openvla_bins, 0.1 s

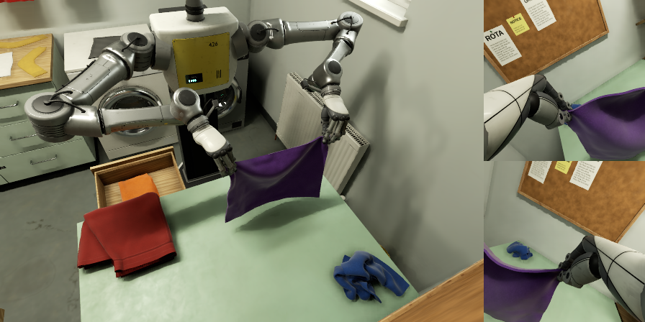R -35 24 797, 30 78 55, 51 36 -78, 0, tips 18 46 134, 26 54 136, 8 55 137, -11 52 131. L 290 -74 902, -11 90 42, -27 -43 86, 0, tips 17 -44 134, 26 -54 136, 8 -54 137, -11 -51 131. Base. Camera 1748, 5 -66 -75

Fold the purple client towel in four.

128 128 128 128 128 128 1 128 128 128 128 128 128 128 128 128 128 128 128 128 128 128 128 128 128 0 128 128 128 128 128 128 128 128 128 128 128 128 105 129 128
